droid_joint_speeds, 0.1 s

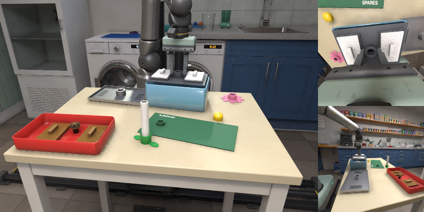R joints -60 3 -35 110 2 68 32, 399 177 124, 0 0 -100, -13 -99 0, 37. Torso joints 320. Camera 1230 224 360, -90 -13 -41, -14 99 -1

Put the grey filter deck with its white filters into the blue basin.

[0.01, 0.01, 0.01, 0.07, 0.00, -0.08, -0.10, 0.75, 0.000]
